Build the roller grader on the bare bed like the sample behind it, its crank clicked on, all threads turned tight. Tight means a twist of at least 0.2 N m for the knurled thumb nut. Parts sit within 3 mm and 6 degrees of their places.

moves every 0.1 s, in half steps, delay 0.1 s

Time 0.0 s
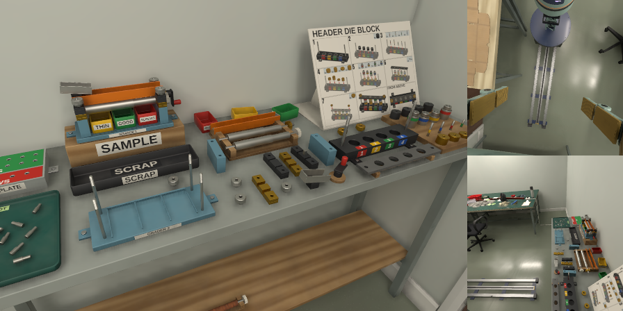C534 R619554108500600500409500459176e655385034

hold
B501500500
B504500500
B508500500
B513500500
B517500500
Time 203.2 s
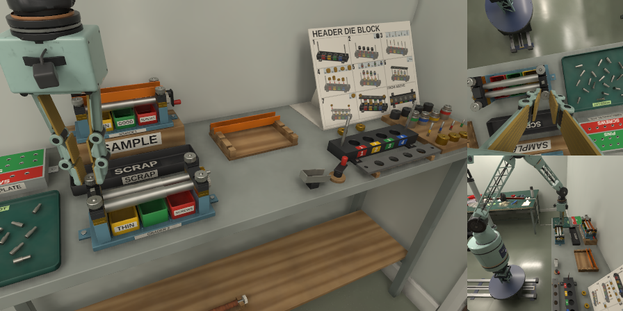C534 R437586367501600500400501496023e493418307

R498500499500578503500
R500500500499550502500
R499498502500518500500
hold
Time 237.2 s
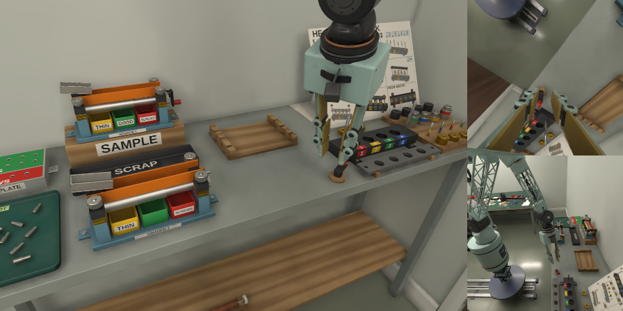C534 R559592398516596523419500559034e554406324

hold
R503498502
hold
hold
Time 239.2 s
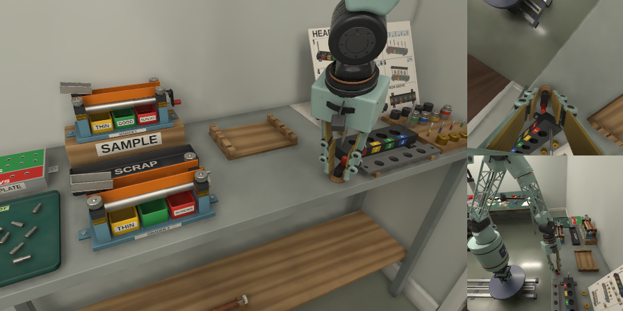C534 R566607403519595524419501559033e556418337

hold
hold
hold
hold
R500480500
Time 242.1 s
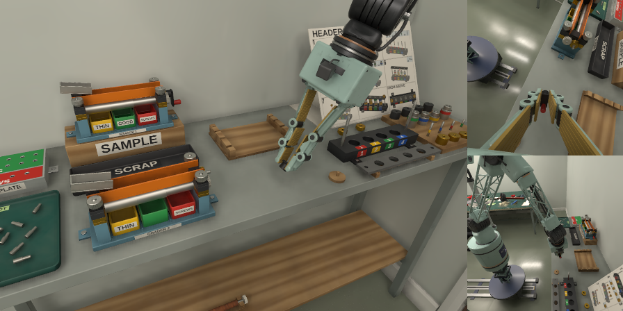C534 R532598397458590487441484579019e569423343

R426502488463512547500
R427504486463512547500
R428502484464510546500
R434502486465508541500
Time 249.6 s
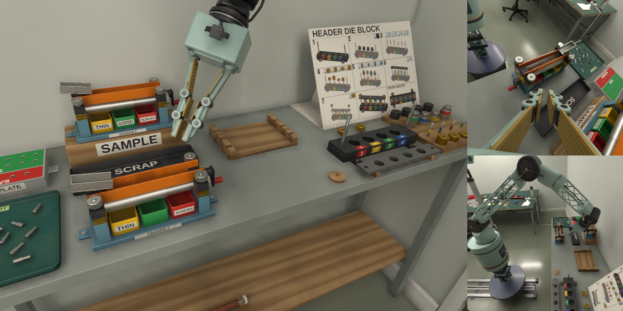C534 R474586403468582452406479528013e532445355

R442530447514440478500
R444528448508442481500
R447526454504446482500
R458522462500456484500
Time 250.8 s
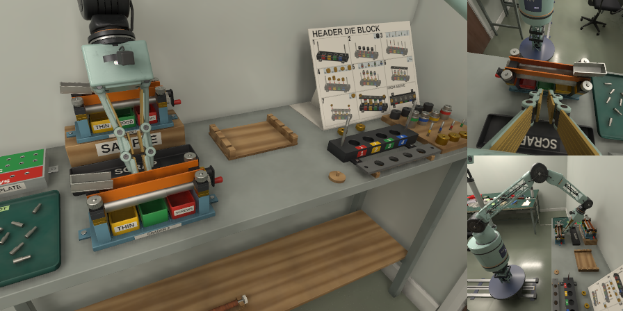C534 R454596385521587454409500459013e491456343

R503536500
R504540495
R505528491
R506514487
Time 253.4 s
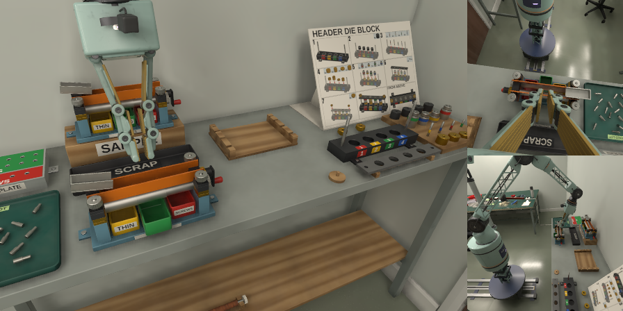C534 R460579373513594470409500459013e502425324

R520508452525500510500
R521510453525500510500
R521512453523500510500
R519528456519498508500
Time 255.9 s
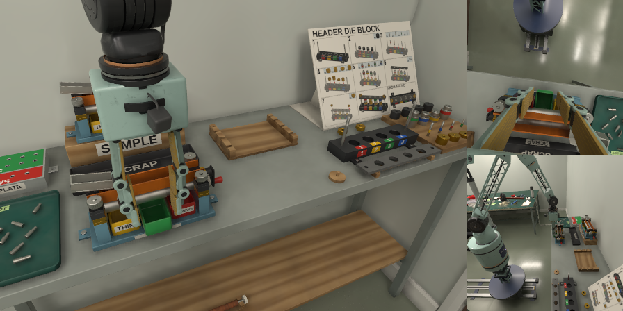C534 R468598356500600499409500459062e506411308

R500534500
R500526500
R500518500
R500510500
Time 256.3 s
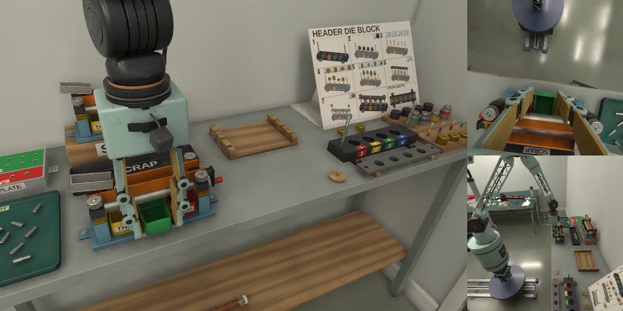C534 R468605356500600500409500459062e503416312

R500504500
hold
hold
R500500500500500500482
hold
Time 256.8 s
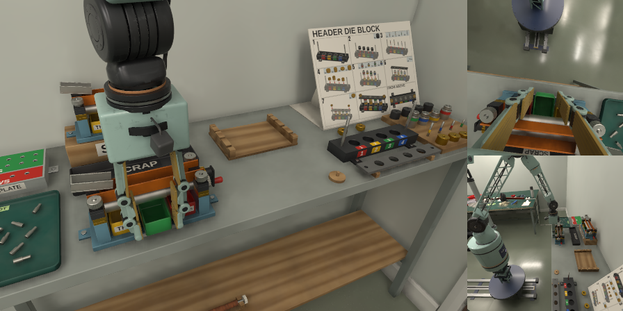C534 R468606356500600500409500459062e502417313

hold
hold
hold
hold
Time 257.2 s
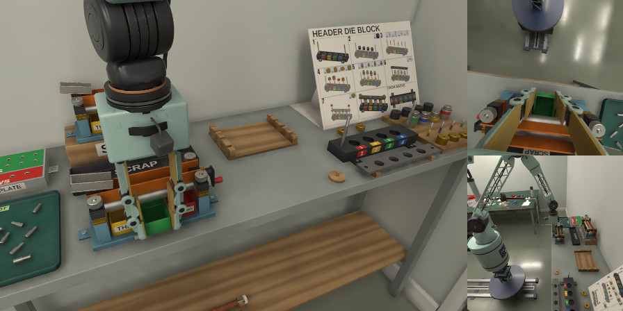C534 R468606356500600500409500459049e502417313

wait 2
R505494491
R510490477
R517490462
R520496452
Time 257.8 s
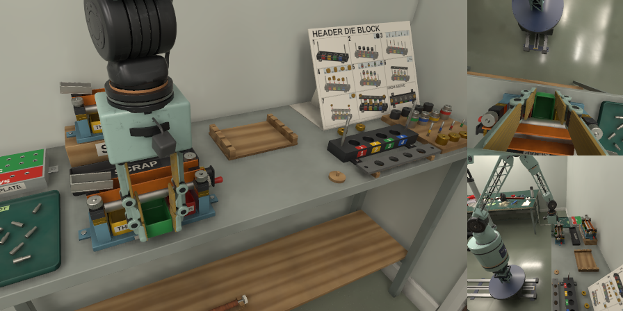C534 R470604353500600500409500459049e503415312

R522498449
R524500450
R531500461497494498500
R542498479497484498500
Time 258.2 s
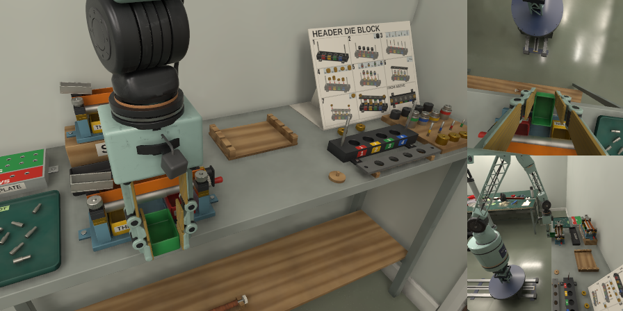C534 R475604342500600501409500458049e504411307

R567496509498466499500
R591498530498450499500
R600498541498442499500
R599496542500442497500
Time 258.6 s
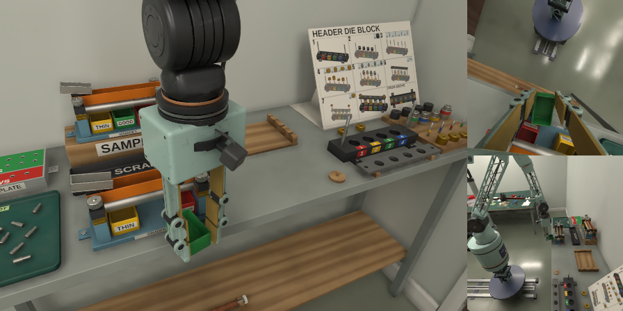C534 R491604345499600499426499433049e512409310

R595496544502442497500
R593498547502442497500
R583500553502440497500
R570500563501440496500
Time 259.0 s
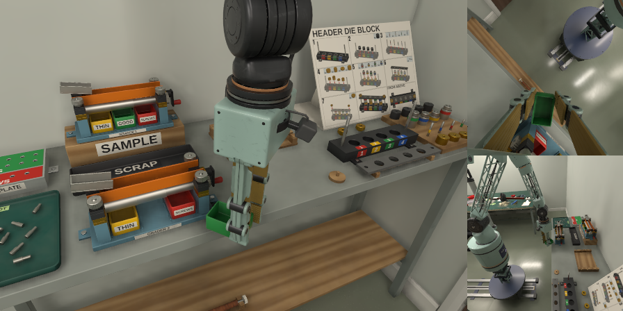C534 R511603355498600499462498407049e528408317

R551502571502444494500
R536504574504450495500
R523506574502454497500
R516506574504456498500
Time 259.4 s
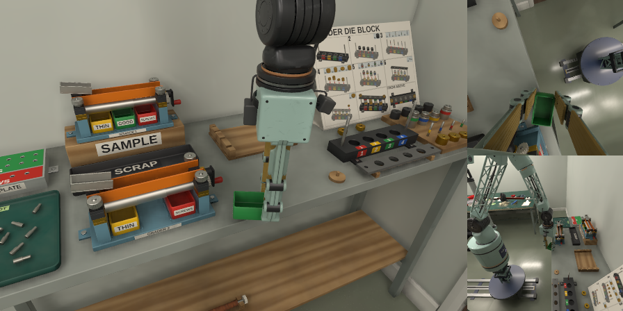C534 R522604370500600498502498400049e537411325

R511506570504458498500
R509504566503462500500
R508504557503468500500
R506504541503476500500
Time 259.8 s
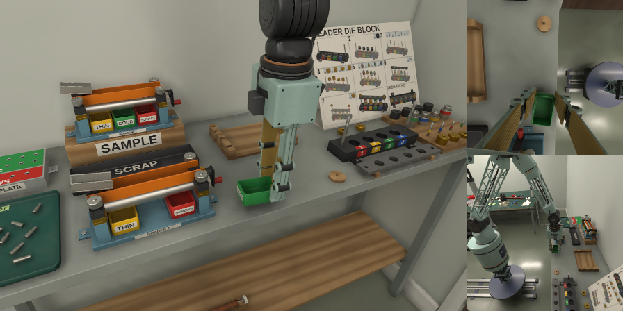C534 R524605385500600498533498406049e539416332

R504502524504486501500
R501500511
hold
R500500500501500498500
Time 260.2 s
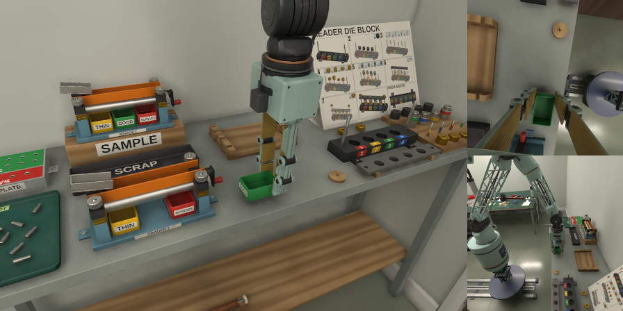C534 R525605390500600500541500409049e540418334

hold
hold
R500508500
R498516499
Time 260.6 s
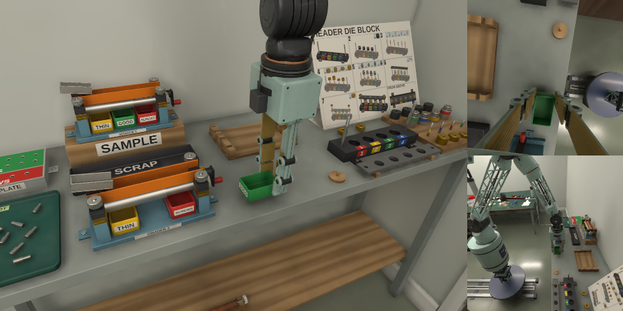C534 R525605389501600500541500409049e540418334

R499516502
R500512500
hold
hold
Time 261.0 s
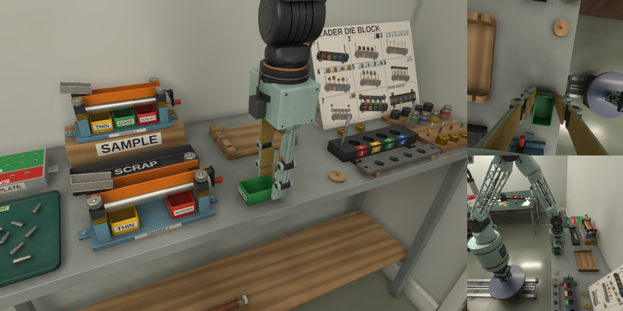C534 R525609390501600500541500409049e539420336

hold
hold
R500502500500500500513
hold
R500500500
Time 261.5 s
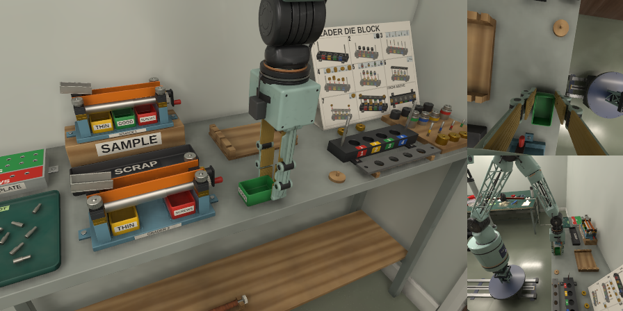C534 R525609390501600500541500409049e539420336

hold
hold
hold
R500476500
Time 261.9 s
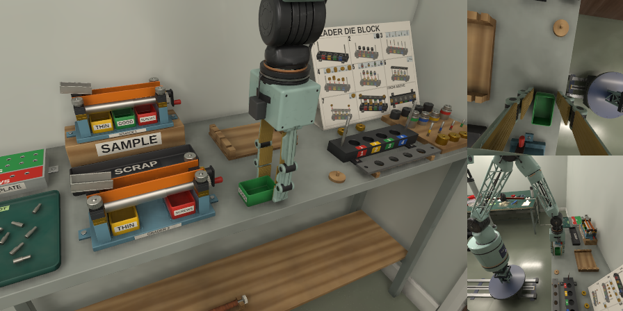C534 R525609390501600500541500409062e539420336

R500454500
R498448499500506500500
R497462500500516500500
R492478497499540502500
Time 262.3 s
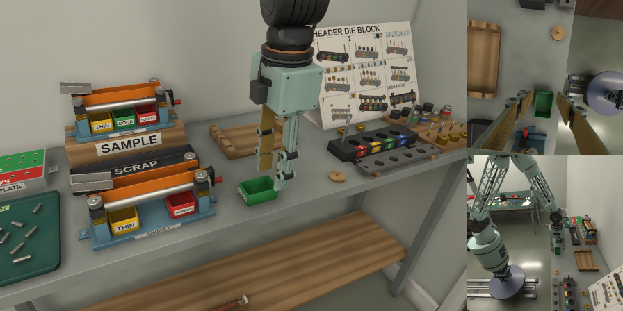C534 R524600389500600501538501407062e541415331

R488490496499562502500
R487498494500574500500
R487500494498576499500
R487498494500576500500
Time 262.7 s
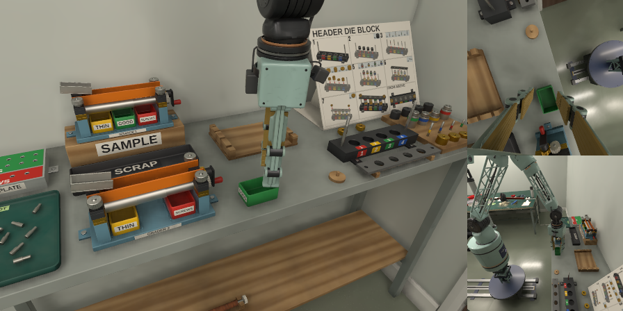C534 R522598388500600500491500400062e540413328

R487500494500578500500
R488498493500578500500
R488498496500576500500
R487498494499576502500
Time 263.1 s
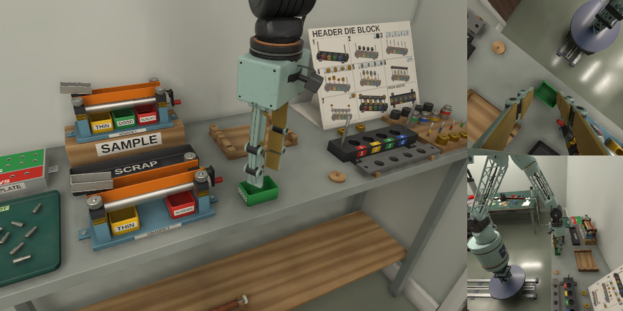C534 R519597387501600500437501423062e538413328

R487498494499576502500
R487498494500576500500
R487498494500578500500
R487498494500578500500
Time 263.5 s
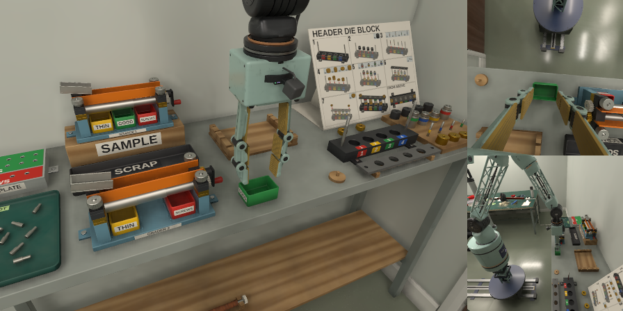C534 R516597386500600500404500471062e536412327

R487498494500576500500
R487498494500576500500
R488498493502576501500
R488500493502576501500
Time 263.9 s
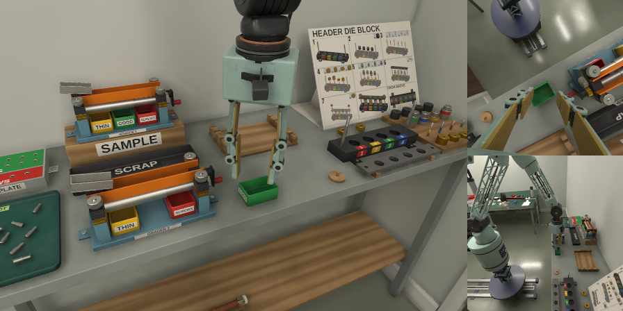C534 R513597385501600500405501530062e535412326

R487498494499576502500
R488498496499574502500
R489498494500566500500
R489500494500554500500
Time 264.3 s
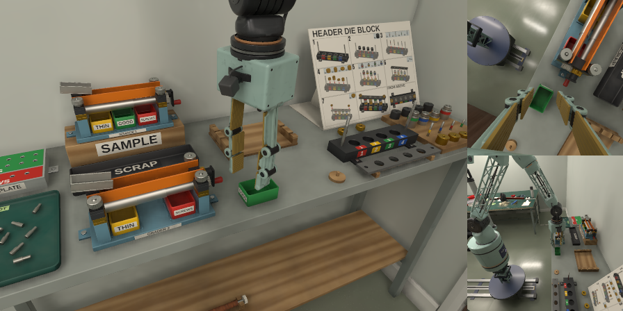C534 R511596383500600500436500577062e533412325

R494500498500538500500
R497500500500524500500
R498498499500512500500
hold
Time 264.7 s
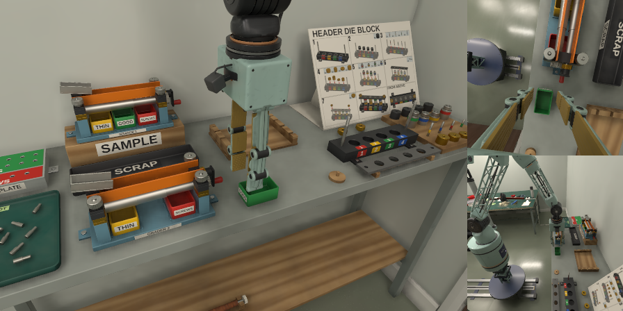C534 R509596383500600500459500591062e532412324

R500500500
hold
R500502500
R500518500
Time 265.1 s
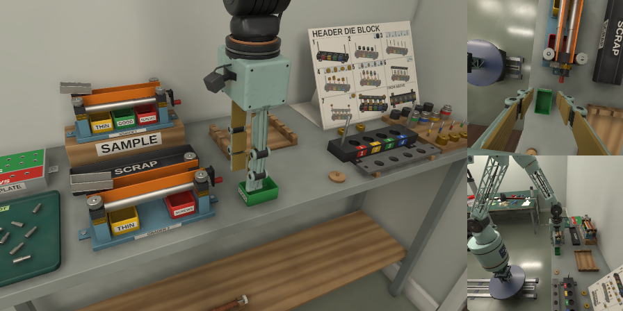C534 R509596383500600500459500591062e532412324

R500540500500502500500
R500548500
R500540500
R501532498
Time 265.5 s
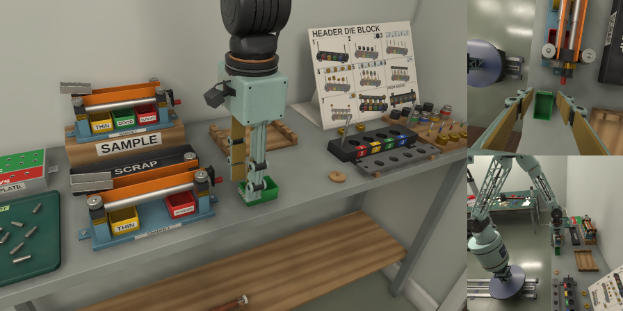C534 R509604383501600500460501592062e530416328

R500526500
R500514500
hold
hold
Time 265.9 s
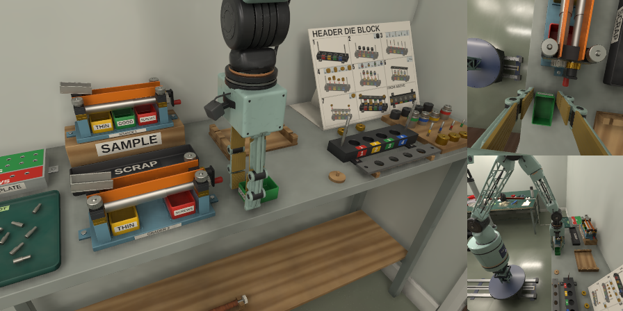C534 R509609383501600500460500592062e529419332

hold
R500500500500500500482
hold
hold
hold
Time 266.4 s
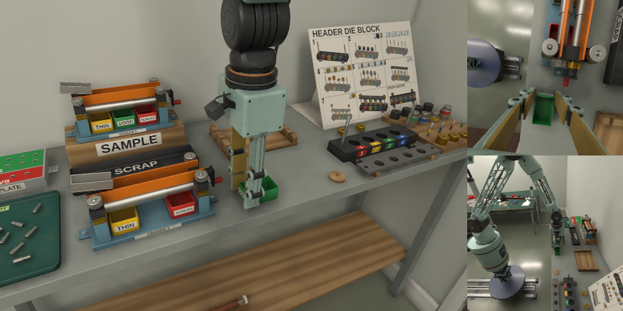C534 R509609383501600500460500592049e529419332

hold
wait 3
R499486492500496500500
R498474480500488500500
R497476449500470500500
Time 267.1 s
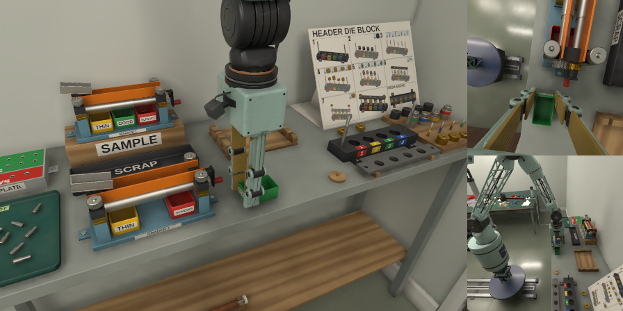C534 R509607381500600500457500590049e529419331

R493488421499452502500
R488494402499440502500
R484492398498434499500
R471496411496434499500
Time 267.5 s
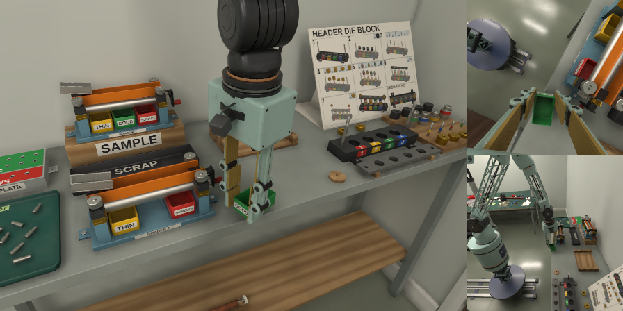C534 R508604364500600502426498568049e528411322

R458498434494438498500
R449500455494442498500
R444500468496444499500
R439500477499448502500
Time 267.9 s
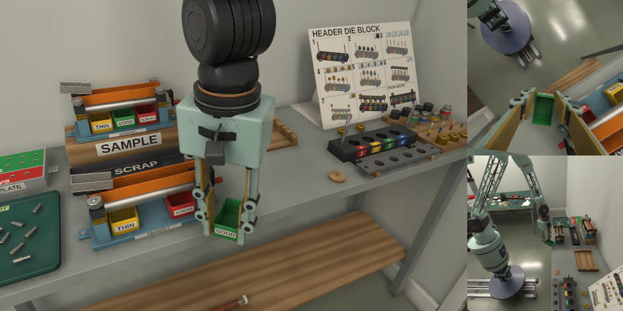C534 R498603350501600501404501527049e520408314

R435502479498448503500
R436502478498448503500
R438502479499450502500
R444500481500454503500
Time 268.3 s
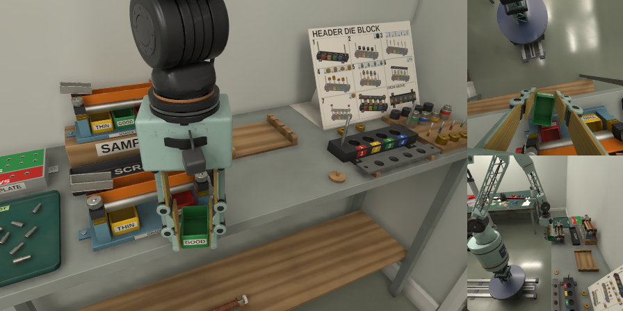C534 R485604345501600500401501487049e511410310

R453500486500462503500
R466500491499472504500
R477500494499482502500
R490500497499492502500
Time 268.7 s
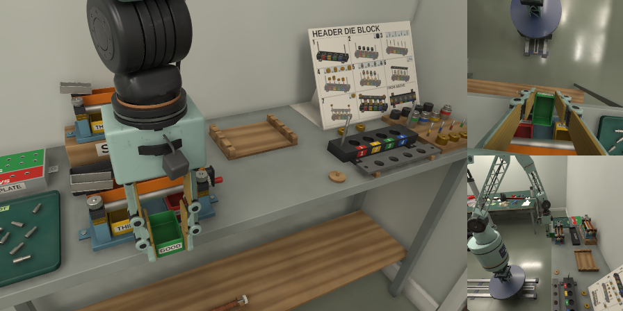C534 R475604342500600501408501461049e505410306

hold
hold
hold
R496500512
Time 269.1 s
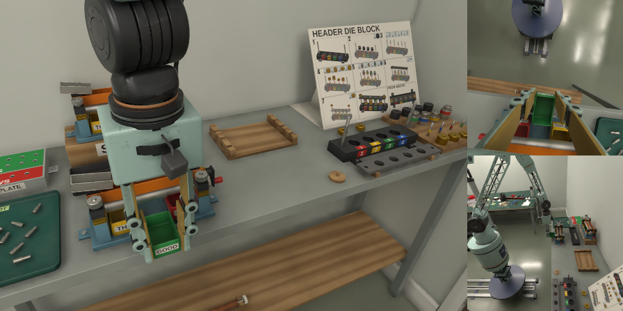C534 R474604342500600500409500459049e504411306

R489500524
R485500532
R486500534
R486500534
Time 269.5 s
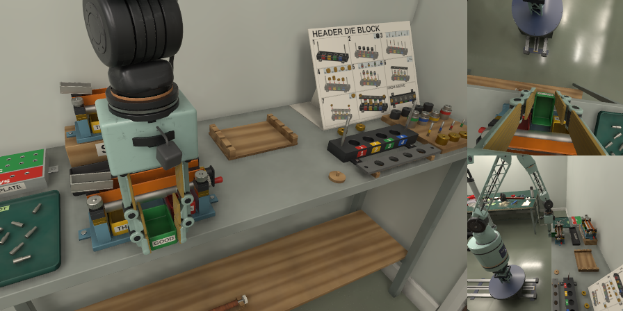C534 R472604347500600499409500459049e504412308

R484500536504500501500
R485500532
R486502527
R491508518502500501500
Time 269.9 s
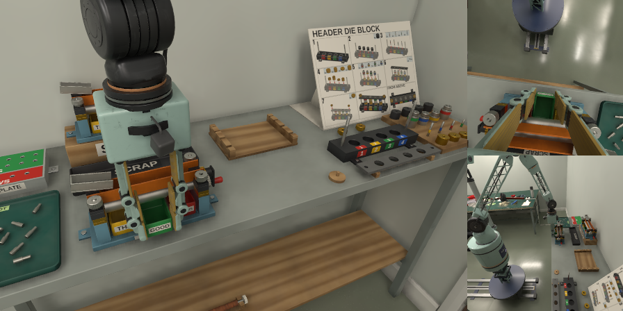C534 R469604354500600501409500459049e503414311

R497510508
R502508501
hold
hold
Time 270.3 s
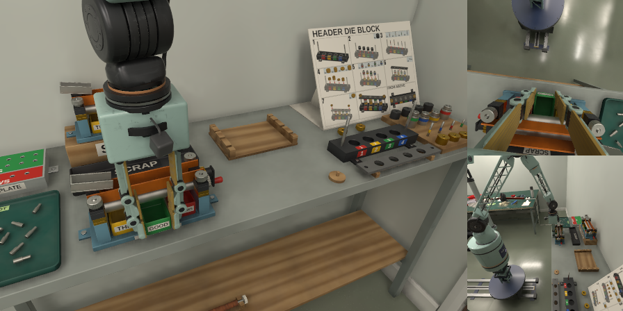C534 R468606356500600501409500459049e502416313

hold
R498500499498500499510
R498500499498500499508
R500500500500500500500
hold
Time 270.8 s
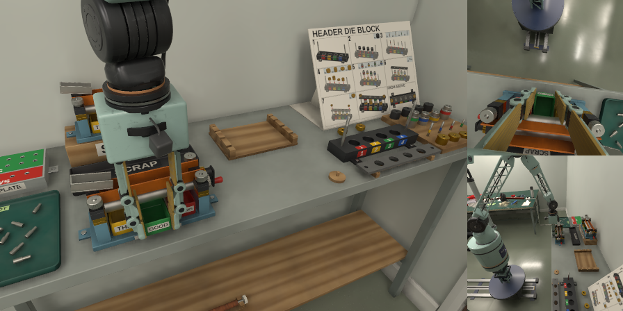C534 R468606356500600500409500459050e502416313

hold
hold
R503500492
R509500479
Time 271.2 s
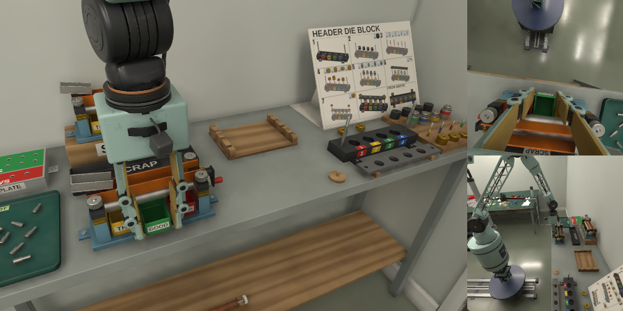C534 R468605356500600501409500459057e502416313

R512500471
R510500477
R507500485498500499500
hold
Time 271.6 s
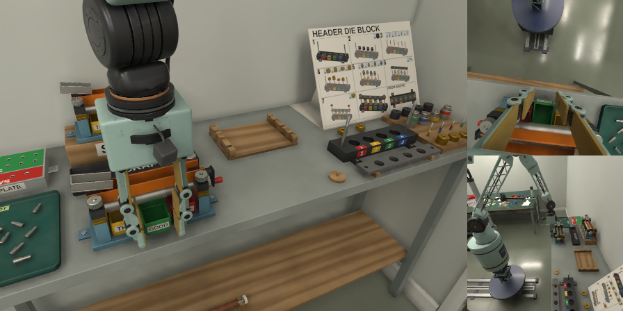C534 R470606351500600501409500459057e502415311

hold
hold
R500500500499500502460
R500500500499500502460
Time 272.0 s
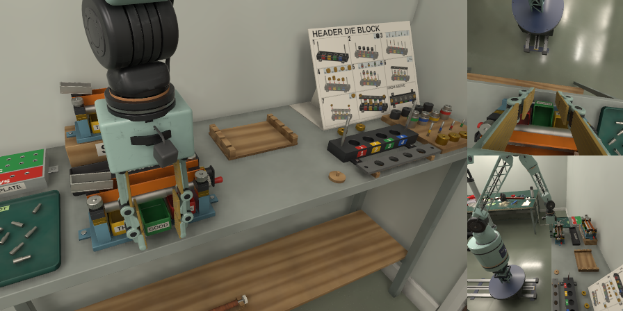C534 R471606350500600500409500459057e502414310

R500500500500500500460
R499500502500500500466
hold
R500500500
